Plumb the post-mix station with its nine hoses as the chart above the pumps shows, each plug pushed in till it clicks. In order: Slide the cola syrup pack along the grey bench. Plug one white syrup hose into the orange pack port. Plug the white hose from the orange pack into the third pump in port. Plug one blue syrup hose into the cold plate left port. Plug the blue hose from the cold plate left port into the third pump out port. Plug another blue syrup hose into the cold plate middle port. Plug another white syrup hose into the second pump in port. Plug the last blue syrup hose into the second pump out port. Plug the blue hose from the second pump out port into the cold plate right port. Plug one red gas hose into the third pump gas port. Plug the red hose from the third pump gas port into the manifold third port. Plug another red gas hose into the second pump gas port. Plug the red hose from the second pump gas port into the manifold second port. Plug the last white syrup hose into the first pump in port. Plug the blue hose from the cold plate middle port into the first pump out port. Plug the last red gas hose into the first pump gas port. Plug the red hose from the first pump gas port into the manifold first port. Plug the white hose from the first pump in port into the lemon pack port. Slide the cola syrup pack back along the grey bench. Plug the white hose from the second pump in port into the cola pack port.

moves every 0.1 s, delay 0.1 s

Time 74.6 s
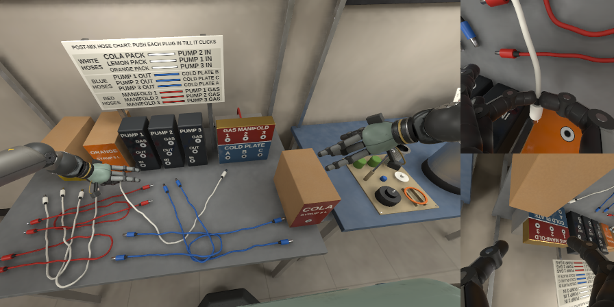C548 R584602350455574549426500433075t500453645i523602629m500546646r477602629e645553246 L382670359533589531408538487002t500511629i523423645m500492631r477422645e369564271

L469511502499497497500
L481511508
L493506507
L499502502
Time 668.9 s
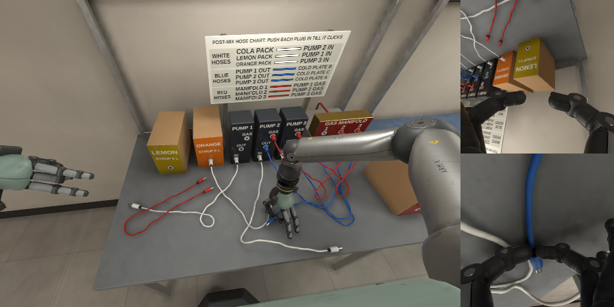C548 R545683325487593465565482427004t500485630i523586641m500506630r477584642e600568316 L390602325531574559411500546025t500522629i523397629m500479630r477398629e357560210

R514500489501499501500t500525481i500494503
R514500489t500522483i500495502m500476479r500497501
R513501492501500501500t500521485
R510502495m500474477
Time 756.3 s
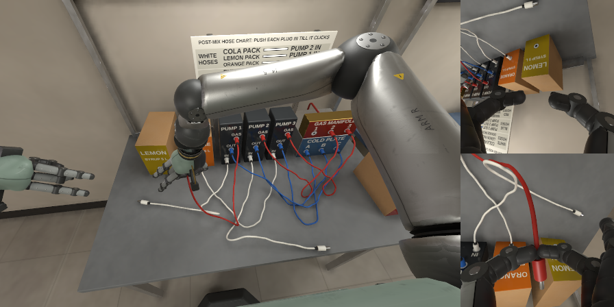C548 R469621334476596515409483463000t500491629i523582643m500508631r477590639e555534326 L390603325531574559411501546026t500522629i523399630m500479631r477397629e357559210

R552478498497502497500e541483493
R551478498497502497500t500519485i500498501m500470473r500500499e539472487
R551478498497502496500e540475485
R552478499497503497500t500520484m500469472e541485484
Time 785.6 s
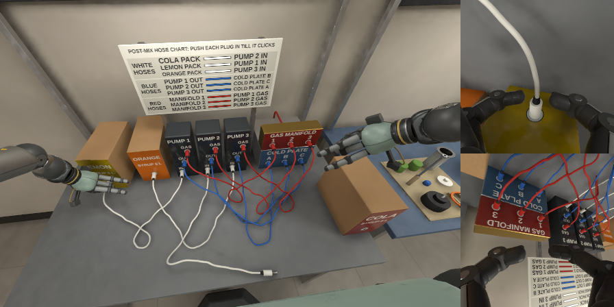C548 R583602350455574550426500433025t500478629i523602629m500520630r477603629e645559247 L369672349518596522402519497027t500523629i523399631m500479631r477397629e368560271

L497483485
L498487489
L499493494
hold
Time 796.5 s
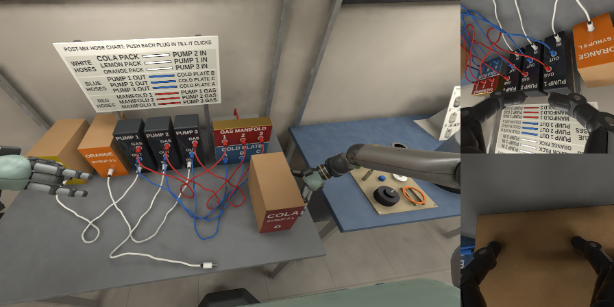C548 R557670350422562490513501401089t500446644i523602629m500552646r477602629e622571296 L389602325531575559411500546026t500522629i523398629m500479631r477397629e355558209

R474499498t500514500m500499501
R473499498m500495502
R472499499t500510500m500491502
R471499499m500487502
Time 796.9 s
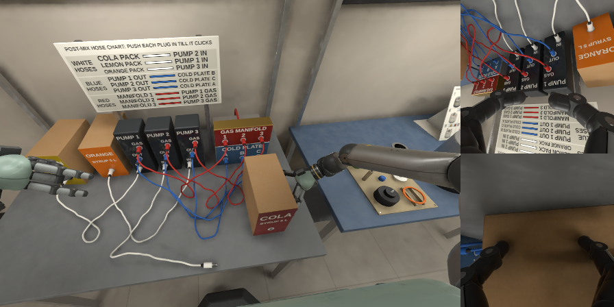C548 R550670351422562490513501401087t500455644i523602629m500560646r477603629e620572298 L389602325531575559411500546026t500522629i523398629m500479631r477397629e355558209

R471499499t500506501m500483502
R473499500t500504500m500479501
R476499500t500502500m500476501
R481498500t500501500m500474501
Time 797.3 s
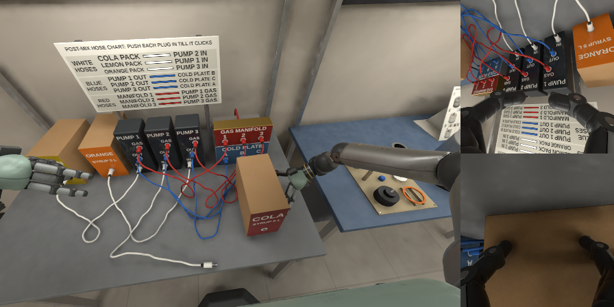C548 R544670352423562488515500401084t500459645i523602629m500560646r477603629e618574300 L389602325531574559411500546026t500522629i523398629m500479631r477397629e355558210

Rt500499500m500473500
Rm500473500
Rt500498500m500472500
R490498500m500475500
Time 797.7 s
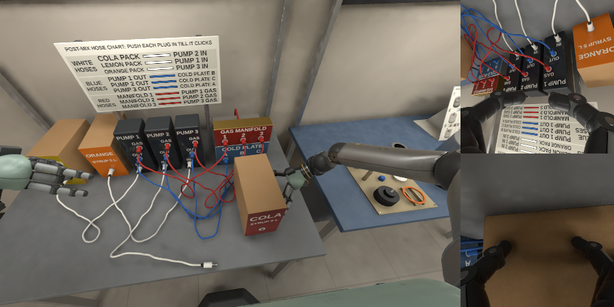C548 R542670352423562488515500401074t500458645i523602629m500550645r477603629e617574301 L389602325531575559411500546026t500522629i523398629m500479631r477397629e355558210

R498497502t500498500m500476500
R507494504t500497500m500477499
R516489504t500497500m500486499
R523484502t500497500m500508501
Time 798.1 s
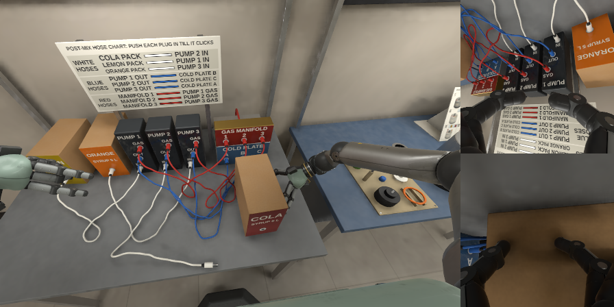C548 R546669352422562489514500401055t500456645i523602629m500528645r477603629e619574300 L390602325531574559411500546026t500522629i523398629m500479631r477397629e357558209

R521483501m500517501
R517486500m500518501
R509492501
hold
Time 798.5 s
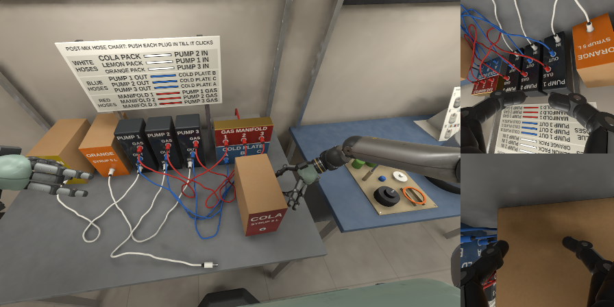C548 R553663354422562490513501401071t500454645i523602629m500542647r477603629e622569298 L390602325531574559411500546026t500522629i523398629m500479631r477397629e356558209

hold
hold
R508488499500501500500
R515475500499504499500
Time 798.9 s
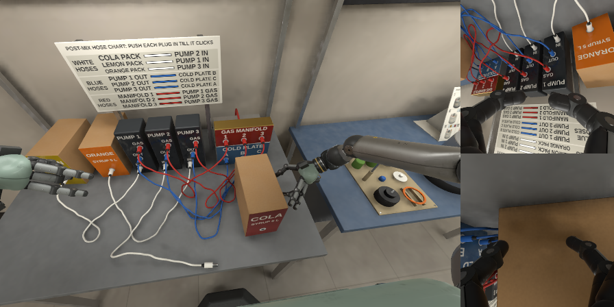C548 R554662353422562490513500401074t500453645i523602629m500545647r477603629e623569297 L390602325531574559411500546026t500522629i523398629m500479631r477397629e356558209

R511460499499508498500
R501451497498512497500
R491446497498515497500
R483447497497517497500
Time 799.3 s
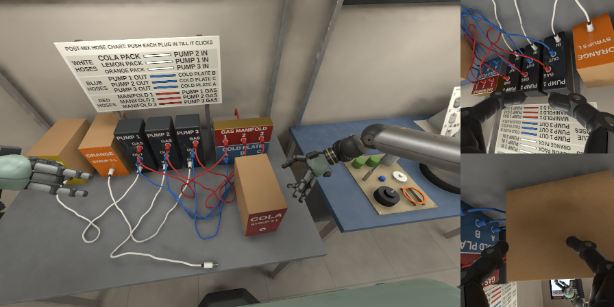C548 R556644354423564500498498400074t500453645i523602629m500545647r477603629e630562288 L390602325531574559411500546026t500522629i523398629m500479631r477397629e356558209

R476455499497518497500
R472465503498518497500
R469479506499519497500
R467490508500519498500
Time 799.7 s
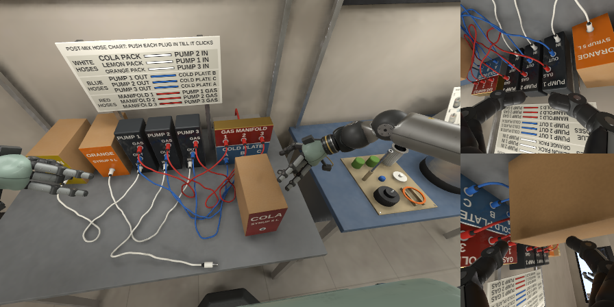C548 R546627355429568518472495404074t500453645i523602629m500545647r477603629e636557280 L390602325531574559411500546026t500522629i523398629m500479631r477397629e356558210

R464496508501519498500
R463499506501519498500
R463498505501519498500e483501527
R462498504501520497500
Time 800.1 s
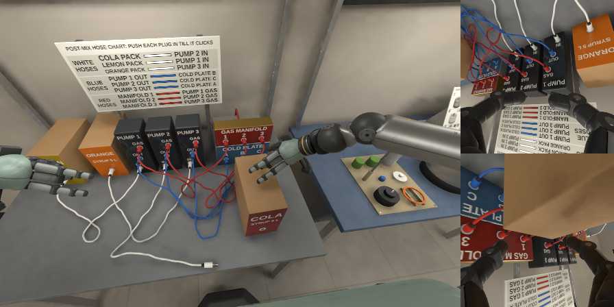C548 R530626359439570537445496416074t500453645i523602629m500545647r477602629e633559285 L390602325531574559411500546026t500522629i523398629m500479631r477397629e356558210

R463498505502520497500
R462500504501519497500
R464501502501519497500
R466501499502520498500
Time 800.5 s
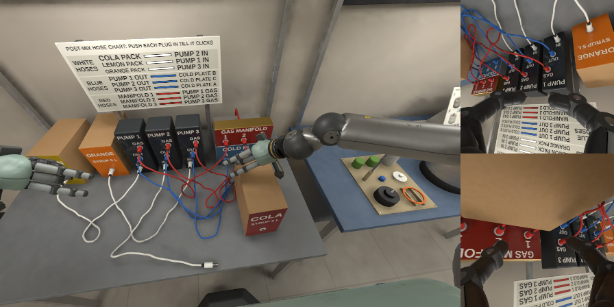C548 R514626361455572553424500435074t500453645i523603629m500545647r477602629e621560301 L390602325531574559411500546026t500522629i523398629m500479631r477397629e356558210

R470501492502520498500
R474501485503519499500e436497537
R482500479503516500500
R490499476503514500500
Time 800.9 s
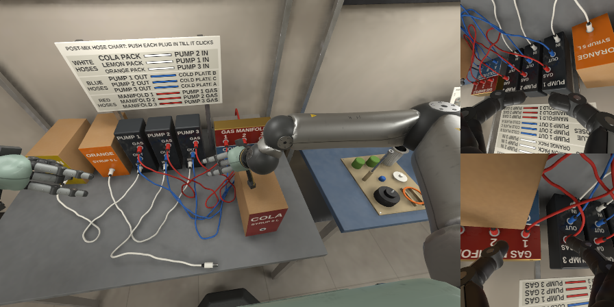C548 R502627357472571565409502459074t500453645i523603629m500545647r477602629e598560318 L390602325531574559411500546026t500522629i523398629m500479631r477397629e357558209

R492499474502512501500e434471522
R495499472503511501500e421439516 Le499498502
R502499471503510500500e410423503
R505498469503510501500e402426487
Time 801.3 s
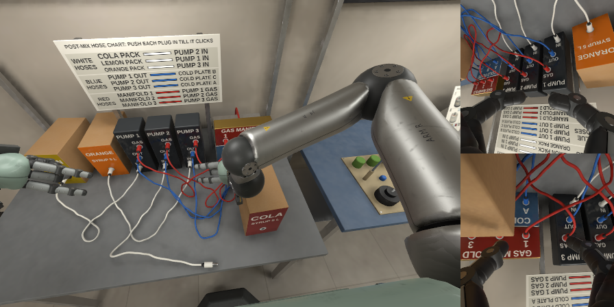C548 R498626346482568571403501474074t500453645i523602629m500545647r477602629e570547326 L390602325531574559411500546026t500522629i523398629m500479631r477397629e356559209

R508501470502510501500e406445474
R509499473502508501500e420464468
R509499479502506500500e441480472
R507500490e472492485
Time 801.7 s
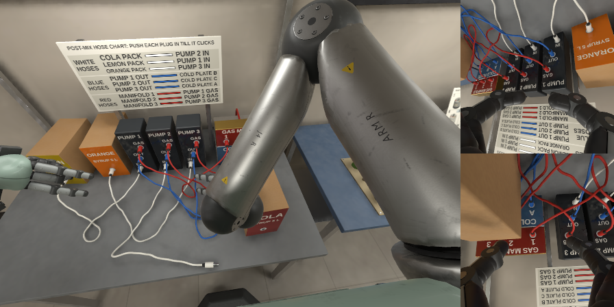C548 R501627334488564576401500485074t500453645i523603629m500545647r477602629e532523318 L390602325531574559411500546026t500522629i523398629m500479631r477397629e357558210

R504500497500502500500e493498496
hold
R501500499
hold
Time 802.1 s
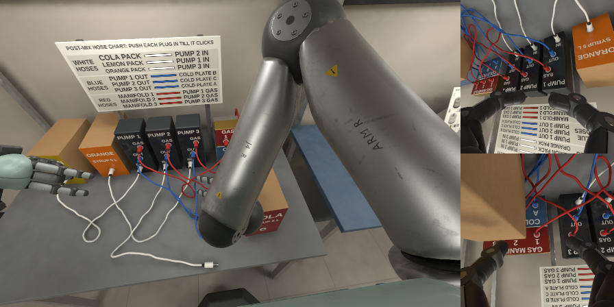C548 R502627333490564576401500487074t500453645i523603629m500545647r477602629e524521313 L390602325531574559411500546026t500522629i523398629m500479631r477397629e357558210

hold
hold
hold
R502500499
hold
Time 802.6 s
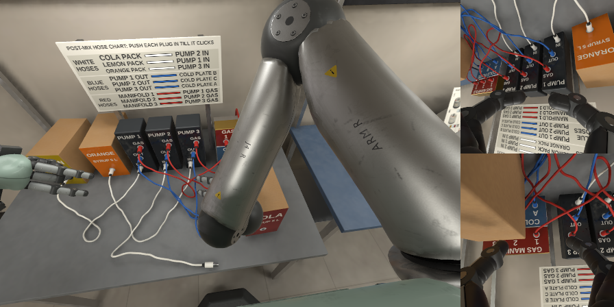C548 R502627333490564576401500487074t500453645i523603629m500545647r477602629e524521314 L390602325531574559411500546026t500522629i523398629m500479631r477397629e357558210

hold
R501499498
hold
B494496500
B484488500
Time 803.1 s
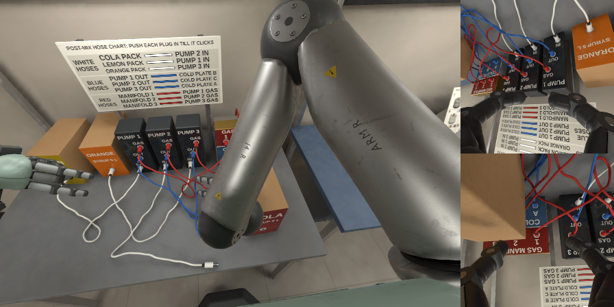C548 R502627332490564576401500487074t500453645i523603629m500545647r477602629e524521313 L390602325531574559411500546026t500522629i523398629m500479631r477397629e357558210

B472480500
B462473500
B455468501
B452466501
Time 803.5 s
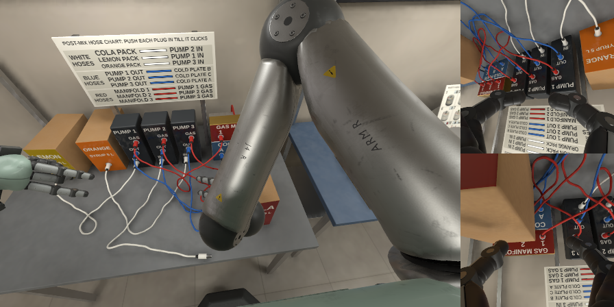C548 R503627331491564576401500487074t500453645i523603629m500545647r477602629e525521311 L391602324531575559411500547026t500522629i523398629m500479631r477397629e358558208

B454467500
B458470500
B466476501
B478484500
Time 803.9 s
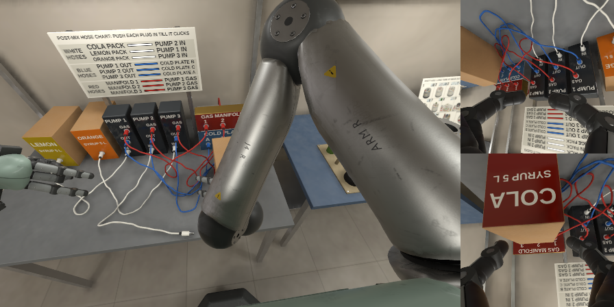C548 R501627333490564576401500487074t500453645i523603629m500545647r477602629e523521314 L390602325531574559411500546026t500522629i523398629m500479631r477397629e356558211

B490492500
hold
hold
hold
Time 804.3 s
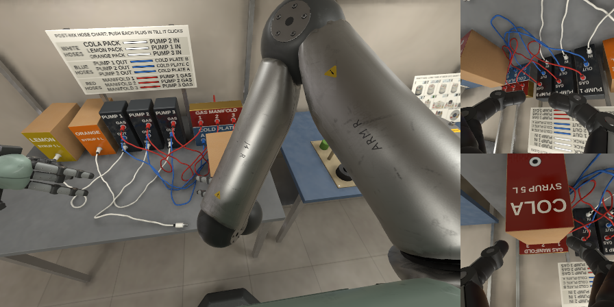C548 R501627333490564576401500487074t500453645i523603629m500545647r477602629e523521315 L389602326531574559411500546026t500522629i523398629m500479631r477397629e356558211

hold
hold
hold
hold
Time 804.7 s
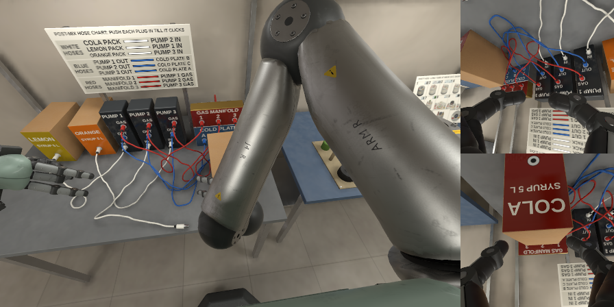C548 R502627332490564576401500487074t500453645i523603629m500545647r477602629e524521313 L390602325531574559411500546026t500522629i523398629m500479631r477397629e357558209

hold
hold
R495509500500501499500e486504494
R488519500501502498500e471509489
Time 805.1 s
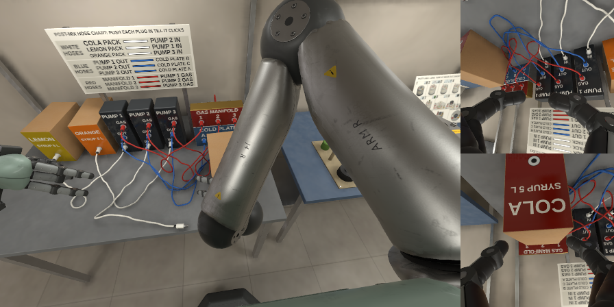C548 R502627332490564576401500487074t500453645i523603629m500545647r477602629e524521313 L390602325531574559411500546026t500522629i523398629m500479631r477397629e357558210

R481528501501503497500e470523492
R480533501500503498500e482536501
R490533500e492539506
R504527497500499501500e497531506
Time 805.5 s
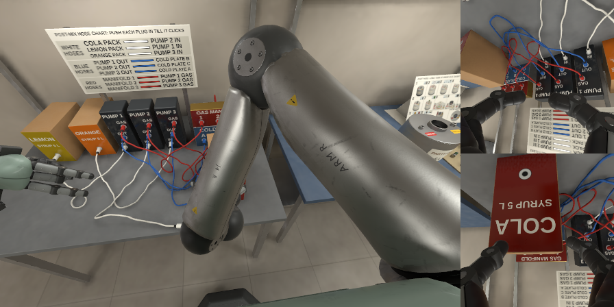C548 R495638334496564577400504491074t500453645i523603629m500545647r477602629e513530311 L390602325531574559411500546026t500522629i523398629m500479631r477397629e357558210

R518517493500497503500e501518505
R525510492499496504500e505509505
R518511496499497502500
R508514500
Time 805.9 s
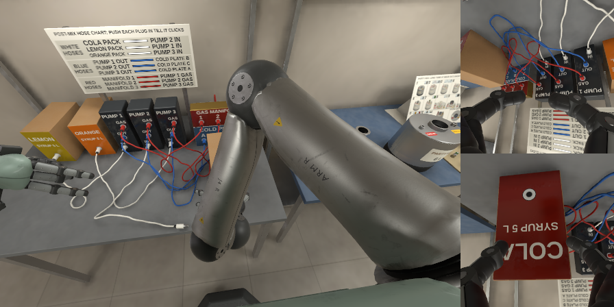C548 R500647332491564576401501488074t500453645i523603629m500545647r477602629e513540313 L390602325531574559411500546026t500522629i523398629m500479631r477397629e357558209

R502510501
hold
hold
R501499499
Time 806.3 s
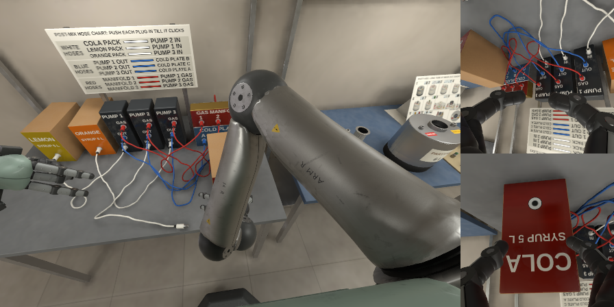C548 R501652332491564576401501487074t500453645i523603629m500545647r477602629e513543314 L390602325531574559411500546026t500522629i523398629m500479631r477397629e357558209

hold
hold
R501509502500499501500e511512508
R500518506e518523513
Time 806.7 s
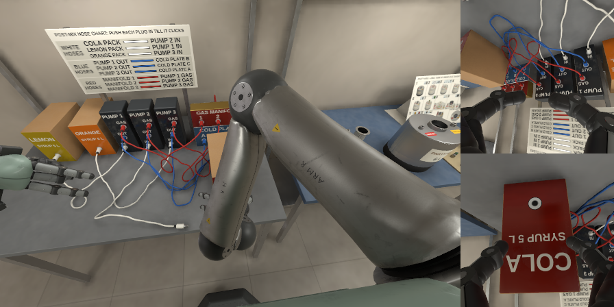C548 R501651332491564576401501487074t500453645i523603629m500545647r477602629e513543314 L390602325531574559411500546026t500522629i523398629m500479631r477397629e357558210

R501524508500500500500e523529514
R500524509e524528513
R500517510e526520513
R499509511e526512510
